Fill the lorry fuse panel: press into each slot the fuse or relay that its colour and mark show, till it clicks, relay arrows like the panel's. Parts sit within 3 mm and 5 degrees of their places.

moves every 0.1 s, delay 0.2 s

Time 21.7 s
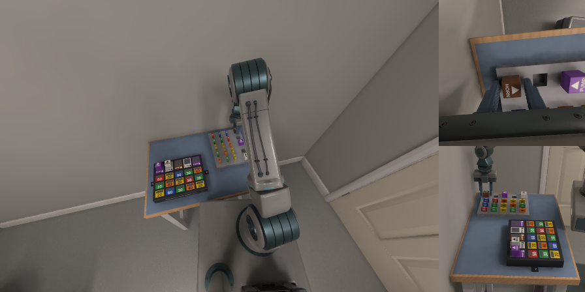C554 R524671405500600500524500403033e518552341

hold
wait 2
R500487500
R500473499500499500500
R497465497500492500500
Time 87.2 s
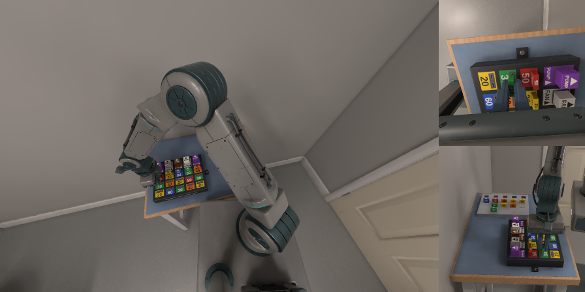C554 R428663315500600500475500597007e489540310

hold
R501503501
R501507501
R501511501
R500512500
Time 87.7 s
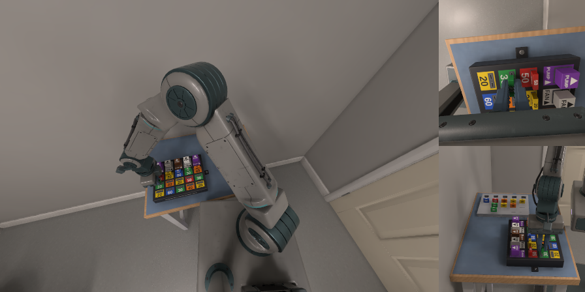C554 R429664315500600500475500597007e489541311

R500514500
R500515500
R500515500
hold
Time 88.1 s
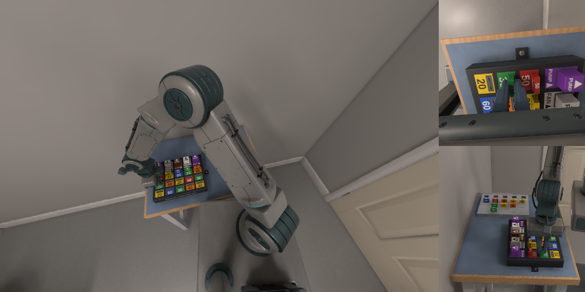C554 R428667316500600500475500597008e486542312

hold
R500505500
R500500500
R500499500
hold
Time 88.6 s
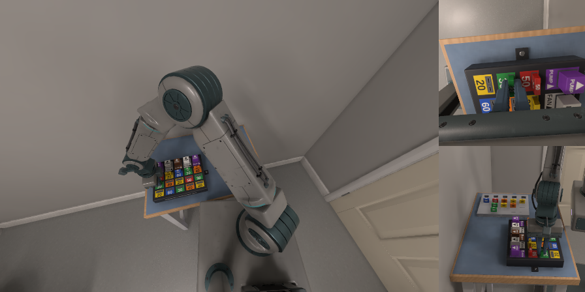C554 R428667316500600500475500597007e487542311

hold
R500499499500500500512
hold
hold
hold
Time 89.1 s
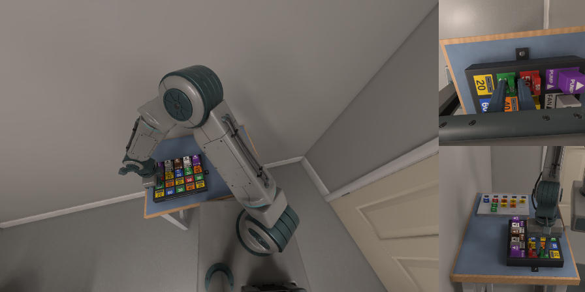C554 R429667315500600500475500597019e487542311

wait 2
R501485501
R505472503500501500500
R522473512500507500500
R539483523500515500500
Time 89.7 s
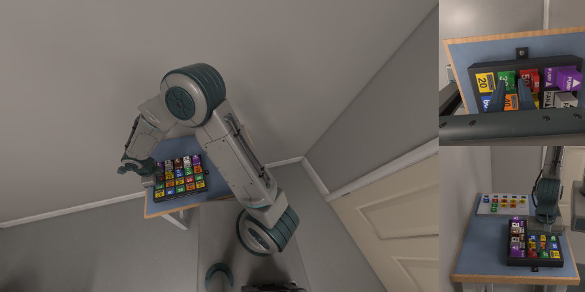C554 R429661316500600500476500597019e491539310

R549492530500523500500
R552497531500527500503
R553500531500529499500
R553500531500529500500
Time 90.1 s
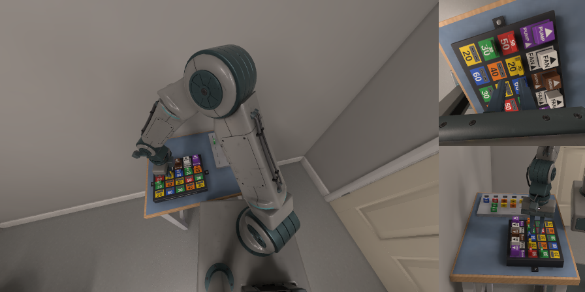C554 R448656327499600500505500600019e504532308

R553500530500529500500
R553500530500529500500
R552500531500529500500
R553500531500529499500
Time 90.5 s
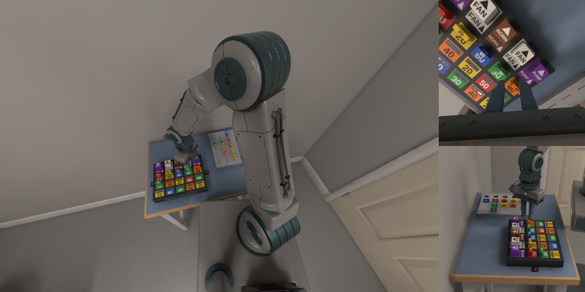C554 R470656341499600500547500588022e514528308

R553500531500529499500
R552501531500529500500
R551505530500529500500
R547511527500528500500
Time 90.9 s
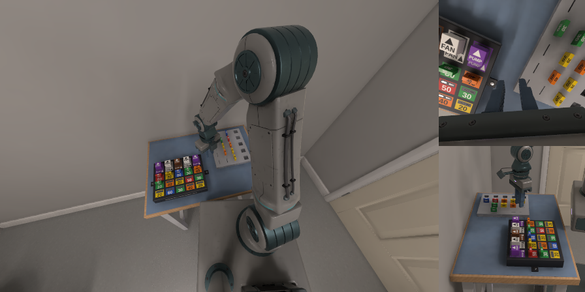C554 R492656354500600500580500561022e522527310

R533519519500525500500
R518523511500520499500
R507516505500512499500
R501506501
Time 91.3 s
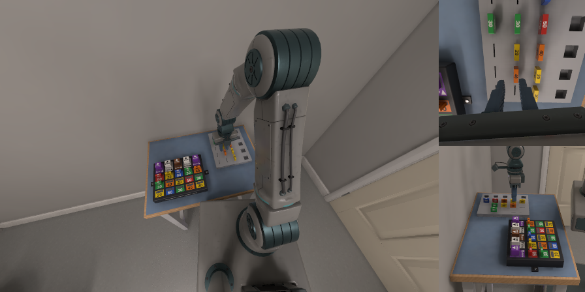C554 R506663363500600500596500528022e524531318

hold
hold
hold
hold
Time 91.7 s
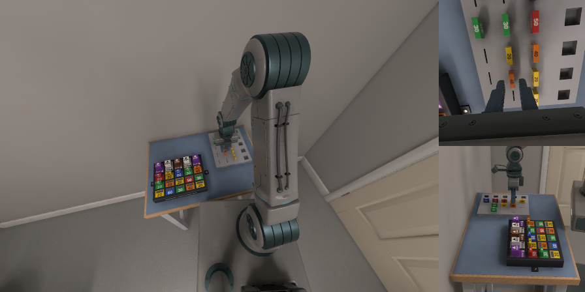C554 R507665363500600500597500524022e524532319

R500509500
R500517500
R500517500
R500511500
R500506500
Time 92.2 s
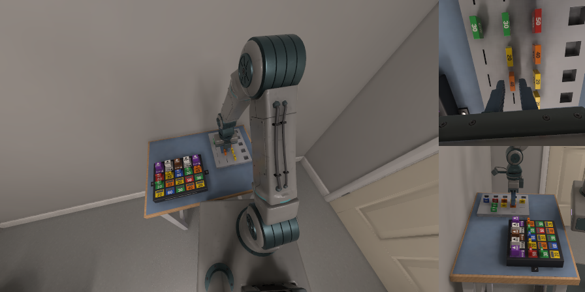C554 R507669363500600500597500524022e522535323

hold
hold
R500499500500500500477
hold
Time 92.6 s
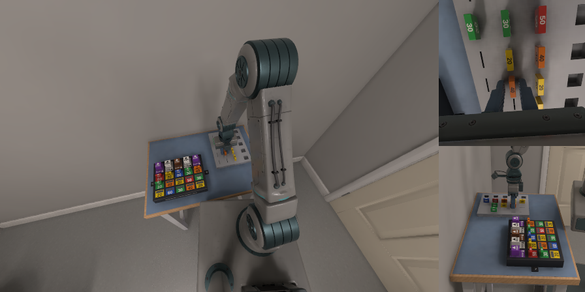C554 R507672363500600500597500524022e522536324

R500500500
hold
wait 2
R501485500
R499470499500499500500
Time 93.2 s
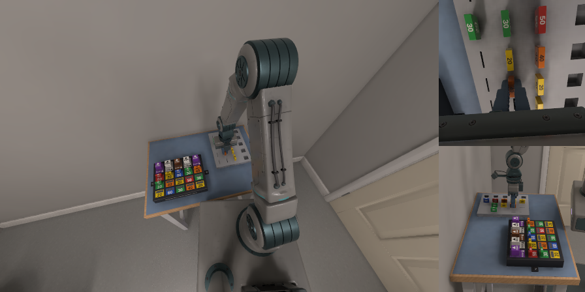C554 R506671363500600500597500524007e522536324

R491460493500492500500
R480460487500484500500
R467471479500477500500
R458485473500473500500
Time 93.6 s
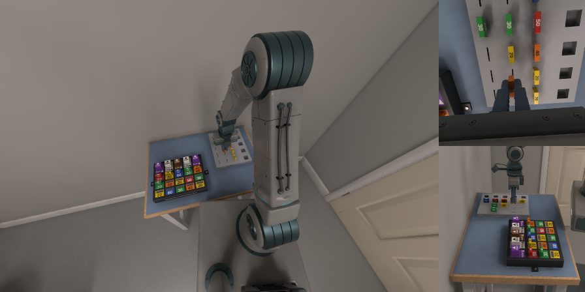C554 R504659361500600500595500532007e524528312

R453495470500472500500
R452498470500471500500
R453500469499471500500
R453501469499471501500
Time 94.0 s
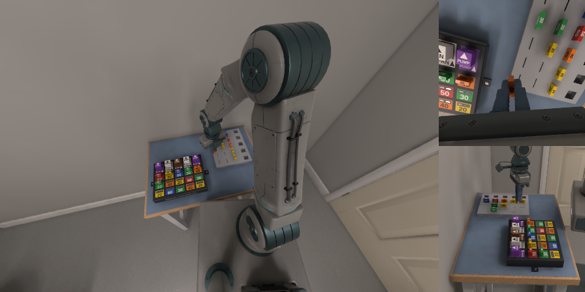C554 R487653350500600500576500565007e520526305

R453500469500471501500
R453500469500471500500
R452500470500471500500
R452501470500471500500
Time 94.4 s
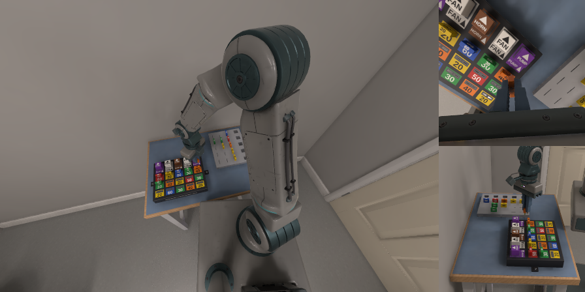C554 R467653336500600500541500591007e513527305

R453503470500472500500e479510508
R456508471499472500500e477514511
R467518479499475501500
R480525487500480501500
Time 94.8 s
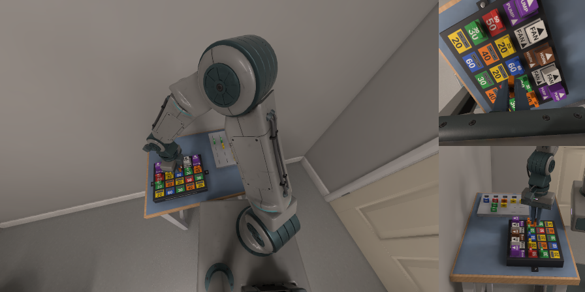C554 R447654323501600500500500600007e503531308

R492520495500488501500
R498511499
hold
R501501500
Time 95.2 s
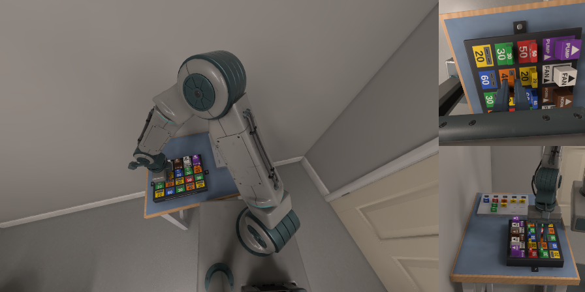C554 R440662318500600499475501597007e497536311

hold
hold
R501503500
R501507501
R501511501
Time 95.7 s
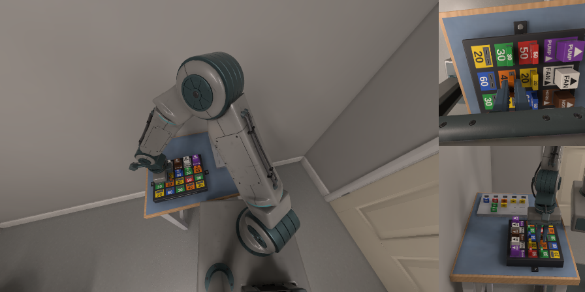C554 R440663318500600499475500597007e496537311

R500512500
R500513500
R501514500
R501511500500500499500
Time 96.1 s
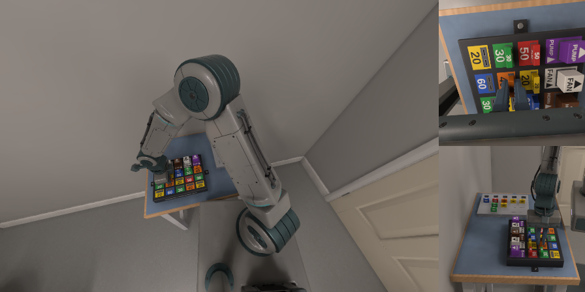C554 R440666318500600500475500597007e494539313

hold
hold
R501505500
R501500500
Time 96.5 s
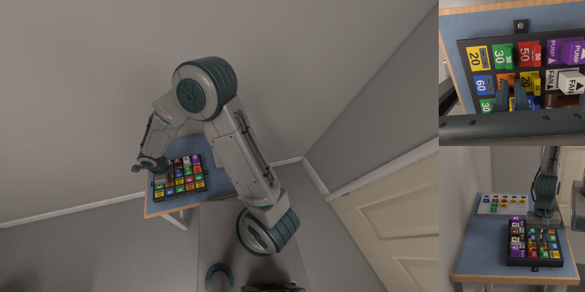C554 R439667319500600500475500597007e493539313

R501499500
hold
hold
R501499500500500500512
hold
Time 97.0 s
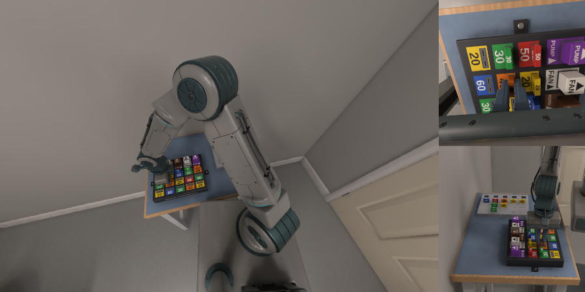C554 R440667318500600500475500597007e494538312

hold
hold
hold
hold
R500485500
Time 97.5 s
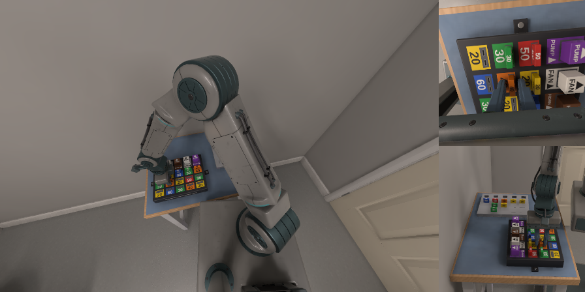C554 R440666318500600500475500597019e494538312

R503472502500501500500
R518473514500508500500
R533484527500516500500
R541492535500522500500
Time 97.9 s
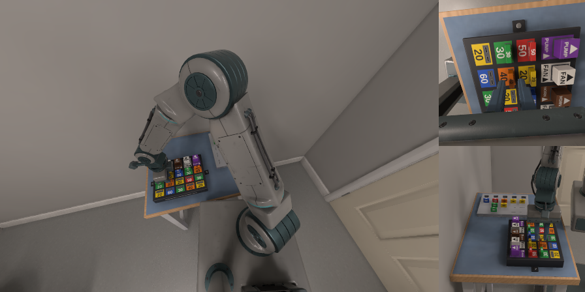C554 R443658321500600500479500598019e501534310

R543497536500526500503
R543499536500529500500
R543501536500529500500
R543500536500529500500
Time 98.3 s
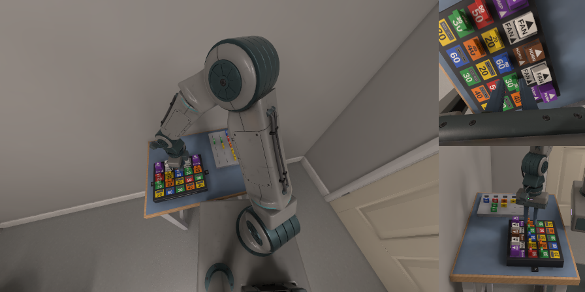C554 R460656336500600500516500599022e511530310

R544500536500529500500
R544500536500529500500
R543500536500529499500
R543500536500529499500
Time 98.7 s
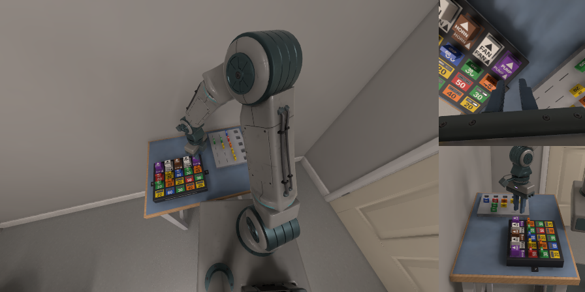C554 R478656352499600500556500583022e518529312

R542501536500529500500
R542506535500529500500
R539511533500528500500
R528519523500525500500
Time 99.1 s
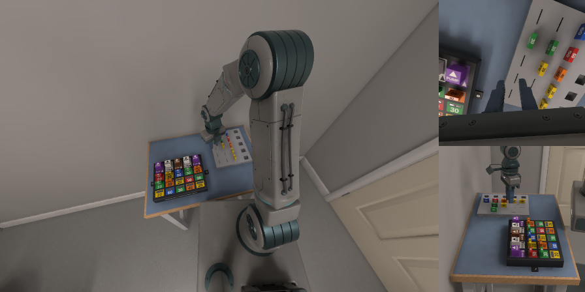C554 R496657367500600500586501552022e523531318

R515523513500520500500
R505516505501512499500
hold
R500500499
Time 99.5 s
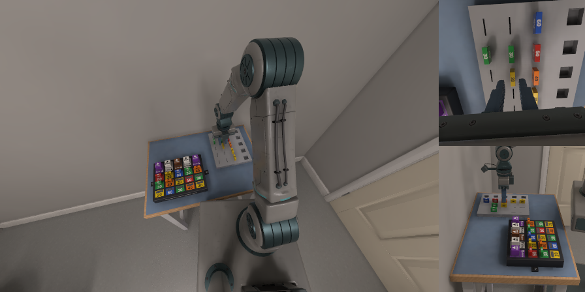C554 R504665374500600500597500524022e523536324

hold
R500502500
R500508500
R500515500
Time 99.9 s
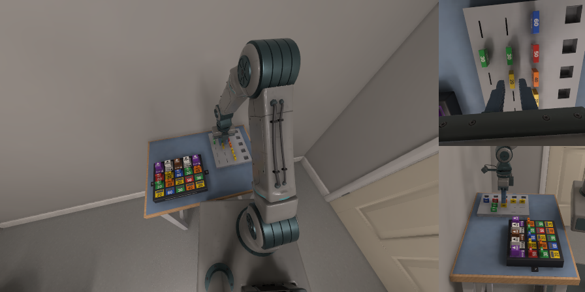C554 R504665374500600500597500524022e523536325

R500516500
R500512500500500501500
hold
hold
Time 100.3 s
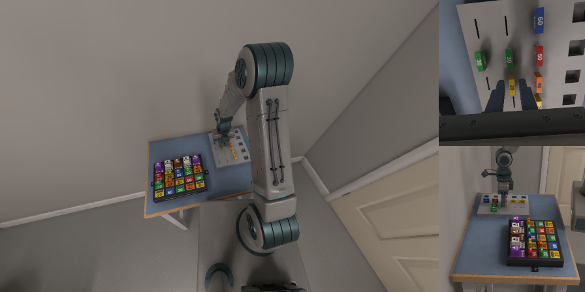C554 R504671374500600500597500524022e522539328

R500500500
R500500500500500500477
hold
hold
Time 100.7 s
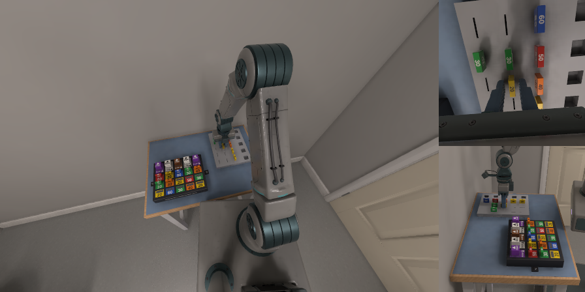C554 R504671374499600500597501524008e522539329

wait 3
R500485500
R499470498500498500500
R491459490500491500500
R481459481500482500500
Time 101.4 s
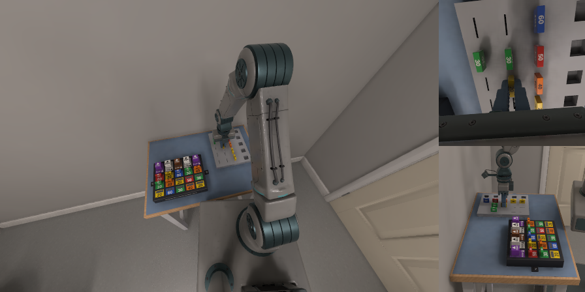C554 R504667374499600500597501524007e524536324

R469471470500474499500
R460486462499469499500
R456496459499467500500
R456499458500466500500
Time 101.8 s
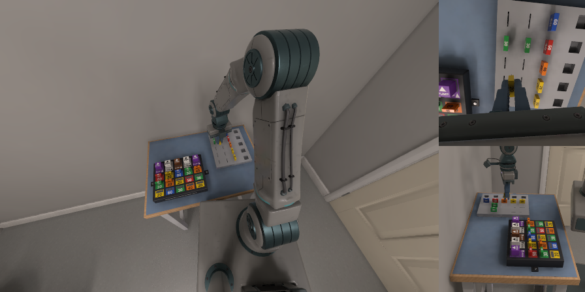C554 R494653364500600501586500551007e523528313

R456500457500466500500
R455500457500467500500
R456500458499467501500
R456501457499467501500
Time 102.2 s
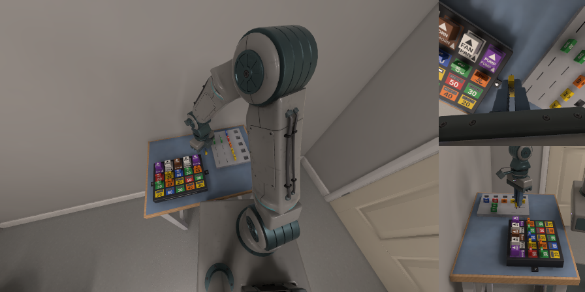C554 R476653346500600500550500586007e517527307

R457503458500467500500
R458508460500467500500
R469518471500470500500
R482525483499476501500
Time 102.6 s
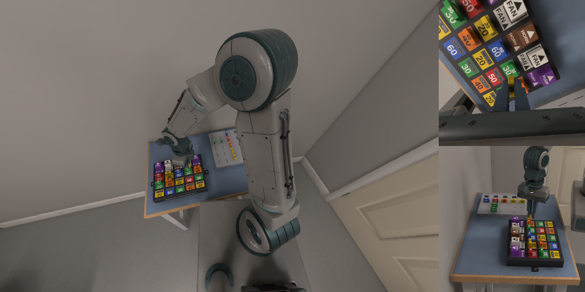C554 R458654328500600500504500600007e509528306

R493520493499487501500
R499511498
R501504500
R500501501500500500500
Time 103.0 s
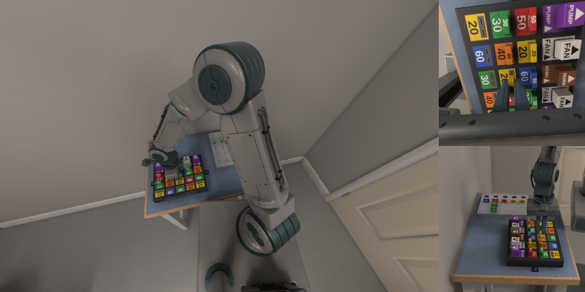C554 R451662321500600499475501597007e503533310

hold
hold
R501503500
R501507500
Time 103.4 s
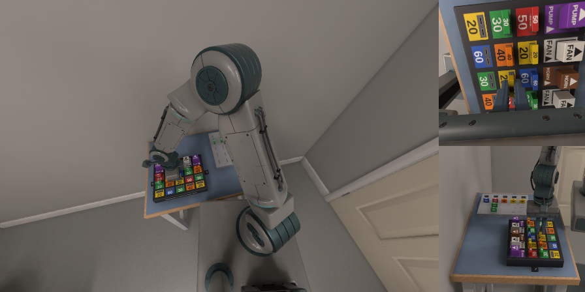C554 R451662321500600499475501597007e503533311

R501511500
R501512500
R500514500500500500500
R500514500
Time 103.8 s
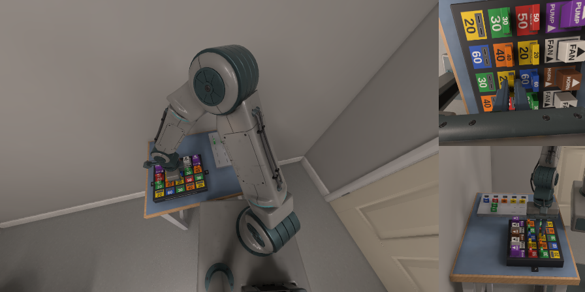C554 R451665321500600499475500597007e501535312

R500512500
hold
hold
R500505500
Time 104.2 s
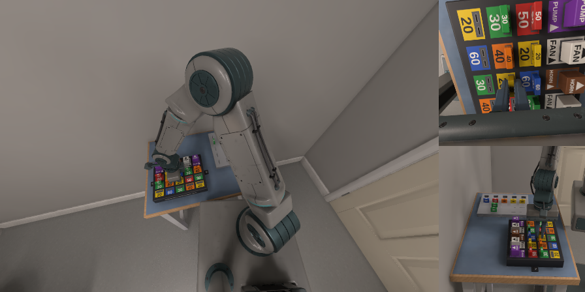C554 R451667322499600500475500597007e499535313

R500500500
R500499500
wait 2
R500499500500500500512
hold
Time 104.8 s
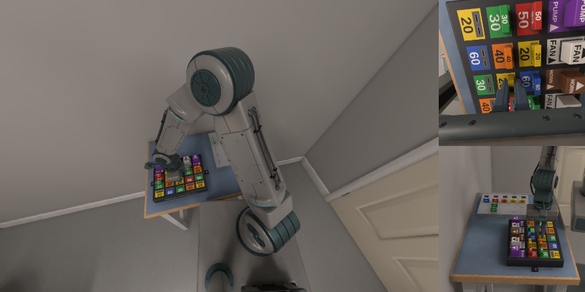C554 R451667321499600499475500597007e501535312

hold
hold
hold
hold
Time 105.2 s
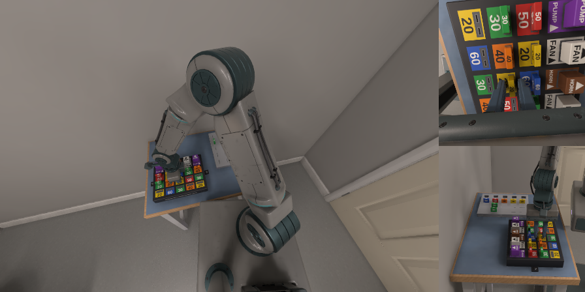C554 R451666321499600499475500597019e501535312

R501485500
R504472503500501500500
R517473517500508500500
R531483532500516500500
R539492542500523500500
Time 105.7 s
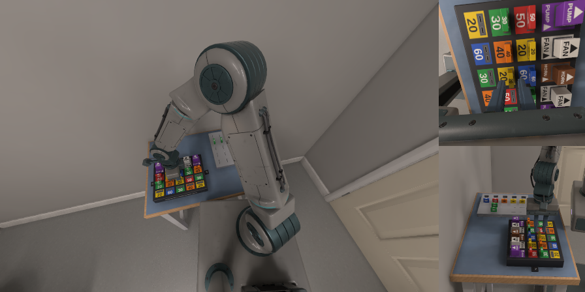C554 R454658324499600500479500598019e507531310

R541497543500527500503
R541500543500528500500
R541501543500529500500
R541500543500529499500
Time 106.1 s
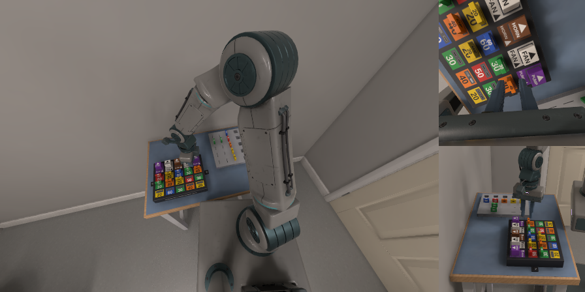C554 R470656342499600500516500599022e517529311

R541500543500529499500
R541500543500529500500
R542500543500529500500
R541500544500529500500
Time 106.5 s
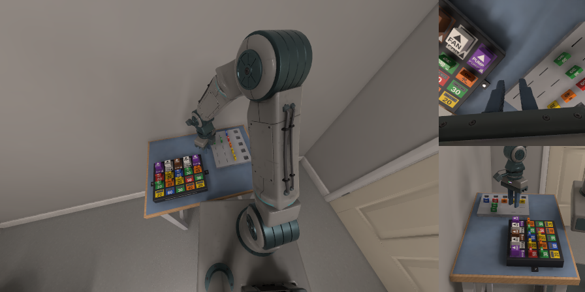C554 R487656361499600500556501583022e523530316

R540501543500528500500
R540506542500528499500
R537511538500528499500
R526519527501526500500
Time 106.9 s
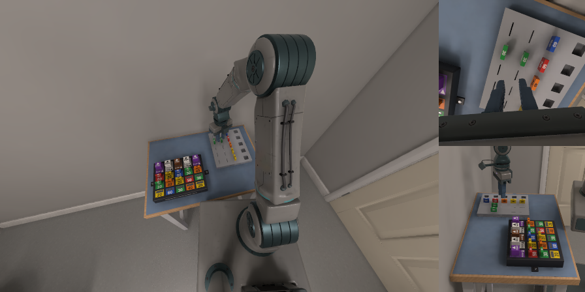C554 R504657379499600499585501552022e528534324

R514523515501521500500
R505516506501512500500
R500506502
hold
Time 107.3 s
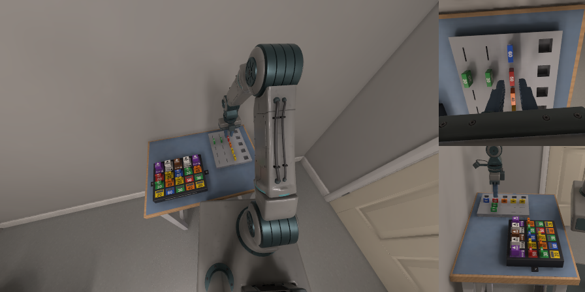C554 R512665387499600500597501525022e528540331

hold
R499509500
R499517500
R499517500
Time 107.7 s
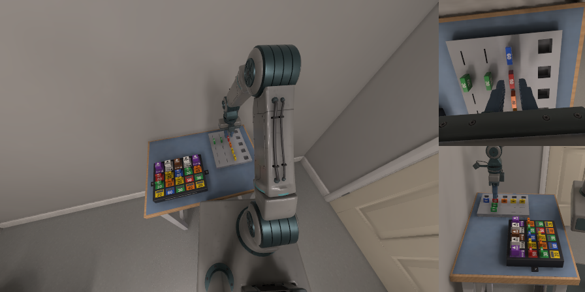C554 R511666388499600500597500524022e527541332

R500511500
R500505500
hold
hold
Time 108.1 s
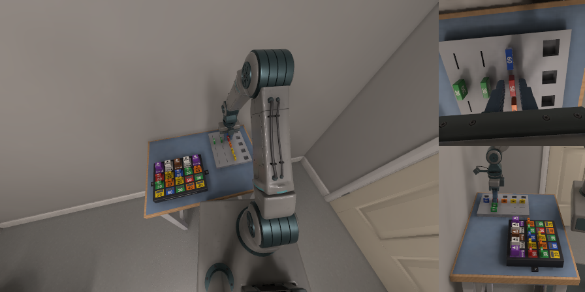C554 R511671388500600500597500524022e527544335

R500500499500500500477
hold
R500500500
hold
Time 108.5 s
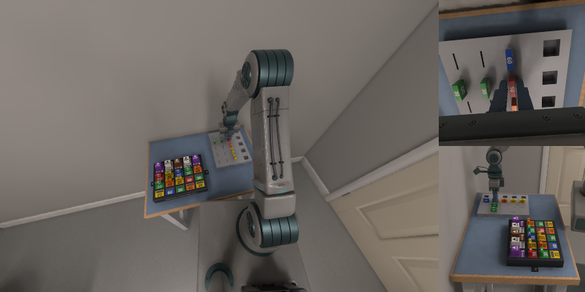C554 R511671387500600500597500524007e527544335

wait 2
R500485500
R499469498500499500500
R491457488500491500500
R482458476500482500500
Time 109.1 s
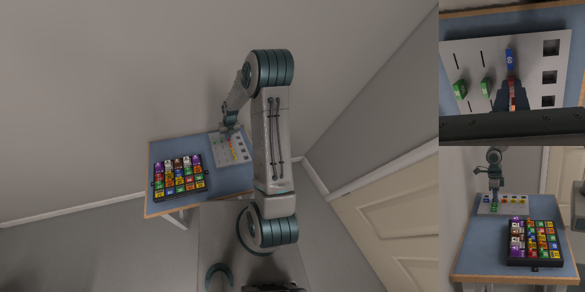C554 R511667387499600500597500524007e527540331

R471471463500474499500
R463487454500469499500
R459497450499467500500
R459499450499467500500
